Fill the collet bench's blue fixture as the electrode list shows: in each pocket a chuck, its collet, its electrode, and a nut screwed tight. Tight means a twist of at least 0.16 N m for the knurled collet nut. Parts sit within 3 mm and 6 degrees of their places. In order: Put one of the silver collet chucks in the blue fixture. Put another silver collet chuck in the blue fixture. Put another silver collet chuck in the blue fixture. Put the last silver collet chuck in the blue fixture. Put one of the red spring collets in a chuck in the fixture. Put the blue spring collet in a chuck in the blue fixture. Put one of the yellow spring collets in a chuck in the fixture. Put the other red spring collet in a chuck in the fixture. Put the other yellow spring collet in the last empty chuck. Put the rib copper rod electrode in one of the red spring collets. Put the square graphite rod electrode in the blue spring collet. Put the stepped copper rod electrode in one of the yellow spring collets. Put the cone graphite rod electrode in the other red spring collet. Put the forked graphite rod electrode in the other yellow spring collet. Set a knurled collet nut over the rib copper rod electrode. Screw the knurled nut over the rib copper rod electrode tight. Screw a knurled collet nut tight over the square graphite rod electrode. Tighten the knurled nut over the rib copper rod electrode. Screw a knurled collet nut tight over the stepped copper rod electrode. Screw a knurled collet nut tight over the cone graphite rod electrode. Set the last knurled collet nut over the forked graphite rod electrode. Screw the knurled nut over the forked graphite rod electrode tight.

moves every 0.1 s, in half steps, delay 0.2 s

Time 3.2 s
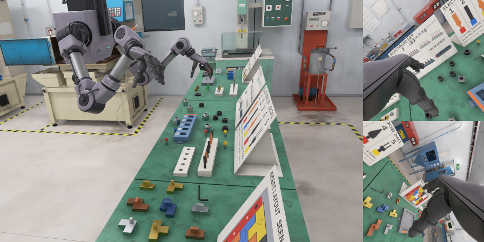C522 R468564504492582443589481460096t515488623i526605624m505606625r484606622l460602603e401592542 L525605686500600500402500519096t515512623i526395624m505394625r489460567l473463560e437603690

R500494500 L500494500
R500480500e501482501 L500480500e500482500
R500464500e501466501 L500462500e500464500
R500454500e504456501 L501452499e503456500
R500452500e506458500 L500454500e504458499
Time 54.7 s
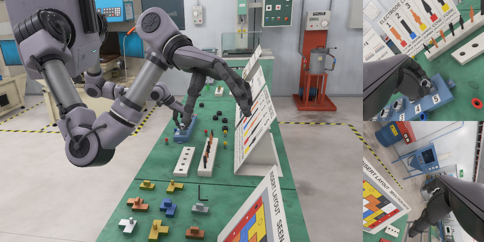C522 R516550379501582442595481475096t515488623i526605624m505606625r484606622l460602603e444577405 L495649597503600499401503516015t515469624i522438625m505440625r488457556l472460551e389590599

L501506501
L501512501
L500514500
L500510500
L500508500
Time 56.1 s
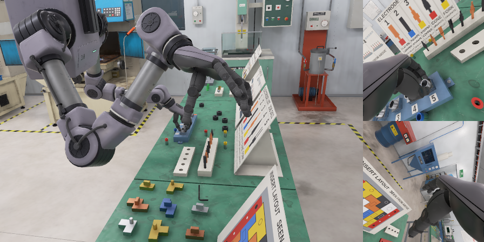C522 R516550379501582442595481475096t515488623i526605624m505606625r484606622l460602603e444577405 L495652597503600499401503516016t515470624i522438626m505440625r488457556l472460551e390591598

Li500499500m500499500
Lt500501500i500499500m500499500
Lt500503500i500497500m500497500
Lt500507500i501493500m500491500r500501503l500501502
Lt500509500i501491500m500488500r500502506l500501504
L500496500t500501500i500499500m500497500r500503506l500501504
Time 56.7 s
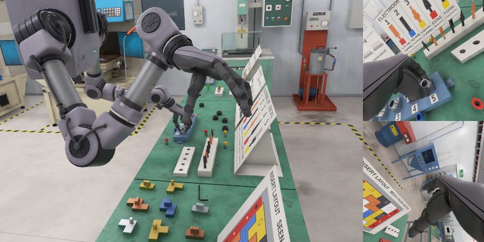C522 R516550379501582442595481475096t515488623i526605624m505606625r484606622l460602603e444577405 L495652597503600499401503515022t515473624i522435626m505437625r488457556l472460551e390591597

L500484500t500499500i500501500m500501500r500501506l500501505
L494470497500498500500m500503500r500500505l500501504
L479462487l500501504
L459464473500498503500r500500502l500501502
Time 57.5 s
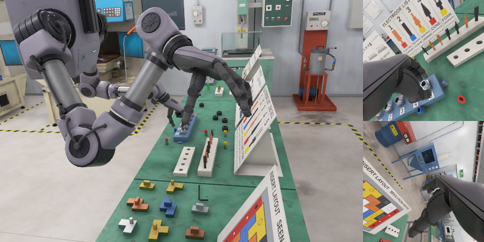C522 R516550379501582443595481475096t515488623i526605624m505606625r484606622l460602603e444577405 L485644591502600500401502513030t515476624i522431626m505431625r489460566l473462559e378588594

L462528473499498501500
L477528483500498503500
L489524492
L496518496500498500500
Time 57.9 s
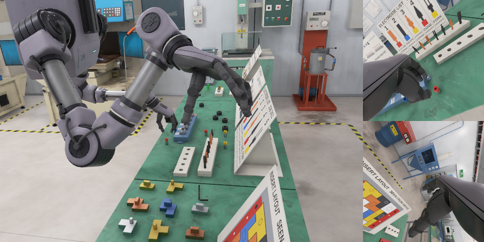C522 R516550379501582442595481475096t515488623i526605624m505606625r484606622l460602603e444577405 L474648583501600500401501512030t515476624i522431626m505431625r489460566l473462559e370588583

hold
L500502500
hold
hold
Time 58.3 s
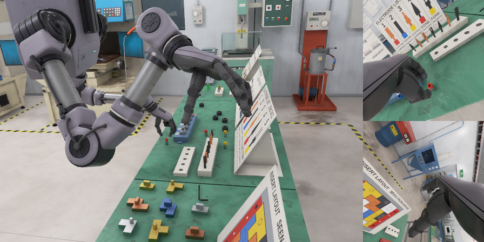C522 R516550379501582442595481475096t515488623i526605624m505606625r484606622l460602603e444577405 L473651582501600500401501511030t515476624i522431626m505431625r489460566l473462559e370589581

hold
L500508500
L500518503500500503500t500499500i500503500m500502500
L500524503t500496500i499506500m500505500
L501524501
L500520500t500496500i499506500m500505500
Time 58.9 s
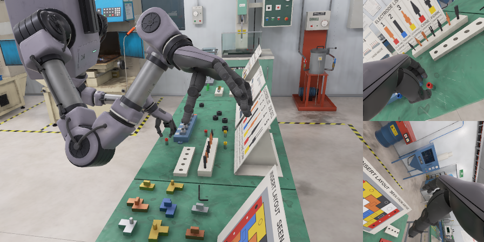C522 R516550379501582442595481475096t515488623i526605624m505606625r484606622l460602603e444577405 L473654583500600500401500511029t515476624i522432626m505432625r489460566l473462559e371589581

L500512500t500496500i499506500m500505500
L500506500i499506500m500505500
Lt500496500i499506499m500505500
Lt500496500i499507499m500505500
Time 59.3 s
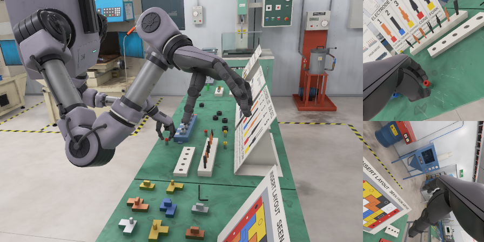C522 R516550379501582442595481475096t515488623i526605624m505606625r484606622l460602603e444577405 L473658583500600500401500511017t515471624i522440626m505439625r489460566l473462559e371590580

Lt500501500i500502499m500505500
Lm500505500
Lm500505500
Lt501495499i500502499m500501499
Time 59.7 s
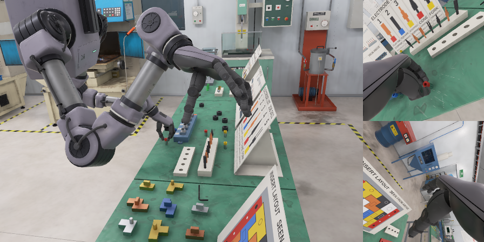C522 R516550379501582442595481475096t515488623i526605624m505606625r484606622l460602603e444577405 L473658583500600500401500511012t514471625i521443626m505445625r489460566l473462559e371590580

Lt501489498i500505499m500502498r500500498l500500499
Lt502485496i499507498m500503497r500500497l500500497
Li499508498
L500496500i499510497m500504498r500500497
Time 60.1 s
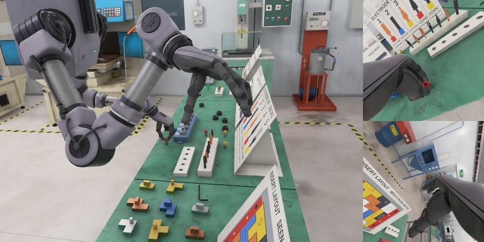C522 R516550379501582442595481475096t515488623i526605624m505606625r484606622l460602603e444577405 L473658583500600500401500511009t515468624i521443625m505447624r489460565l473462559e371590580

L500484500t501493498i499509497m500502499r500500497l500500498
L503468506l500500498
L511454523r500500497l500500498
L520442545t501491498m500501500l500499498
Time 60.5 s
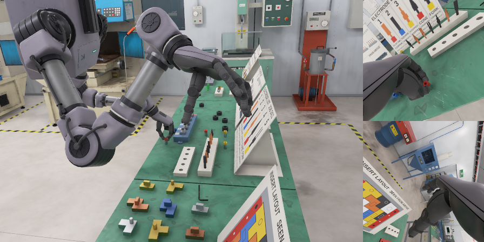C522 R516550379501582442595481475096t515488623i526605624m505606625r484606622l460602603e444577405 L473655583500600500401500511007t515467624i521443626m505448624r489460561l473462555e371589581

L531444571
L538454586r500499498l500499498
L542466593
L544474598
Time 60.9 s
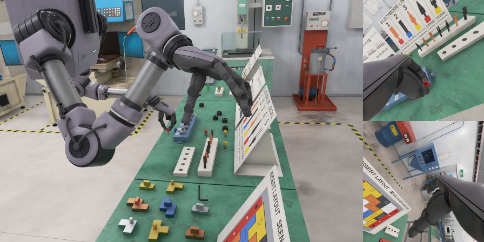C522 R516550379501582443595481475096t515488623i526605624m505606625r484606622l460602603e444577405 L478644594500600500401500511007t514468624i521443626m505448624r489460559l473461553e376582606

L545478602r500499499l500499499
L545484599
L545490599t501489497i499509497m500502499r500499499l500499499
L544492600t501488496i499510496m500503498r500499499
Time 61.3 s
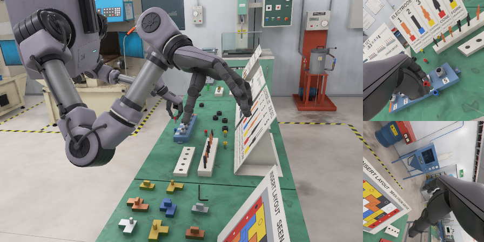C522 R516550379501582443595481475096t515488623i526605624m505606625r484606622l460602603e444577405 L488639615499600500401499511007t514468624i521443626m505448624r488458557l472461552e388566629

L547494603t502487496i499511496
L545500599
L541504592
L537506585
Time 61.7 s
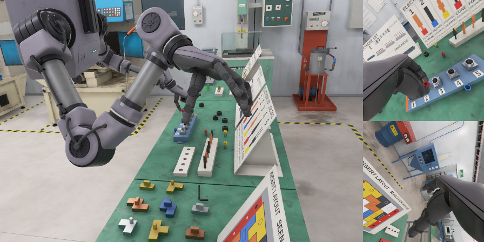C522 R516550379501582442595481475096t515488623i526605624m505606625r484606622l460602603e444577405 L498637637499600499401500511006t514467624i521443626m505449623r488457556l472460551e400560636

L531510571
L524512555
L516512535
L508510520
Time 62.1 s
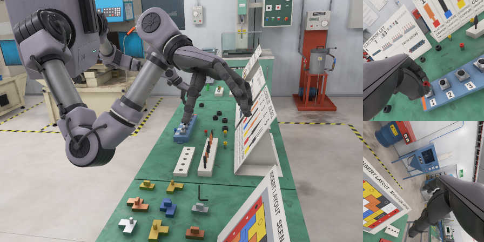C522 R516550379501582442595481475096t515488623i526605624m505606625r484606622l460602603e444577405 L505639654500600499401500511006t514467624i521443626m505449623r488457556l472460551e410564634

L503508508t502490497i499510496m500501500
L501506504t502492498i499509497m500500501
hold
hold
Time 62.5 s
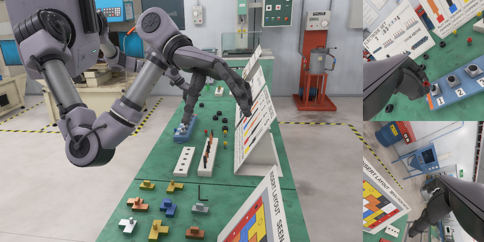C522 R516550379501582442595481475096t515488623i526605624m505606625r484606622l460602603e444577405 L507641658500600500401500511007t514467624i521443626m505448624r488457556l472460551e413566632

Lm500501499
hold
hold
L500502497503500497500
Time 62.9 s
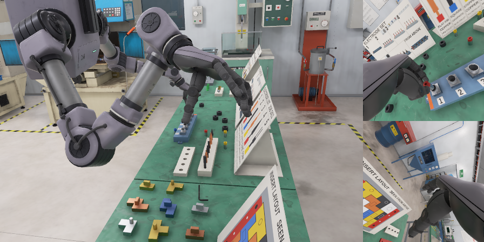C522 R516550379501582442595481475096t515488623i526605624m505606625r484606622l460602603e444577405 L507641659500600500401500511007t514468624i521443626m505448624r488457556l472460551e413566632

L499506496504500496500
L497510497503500497500
L500508500
L501506501
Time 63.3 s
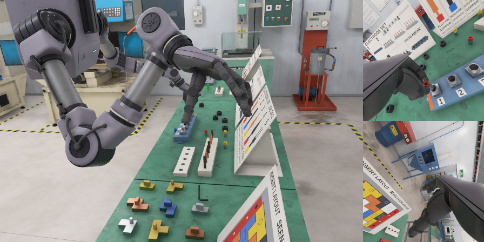C522 R516550379501582442595481475096t515488623i526605624m505606625r484606622l460602603e444577405 L507642658501600502401501511007t514468624i521443626m505448624r488457556l472460551e412567631

L500506500
L499508499
L500506500
hold
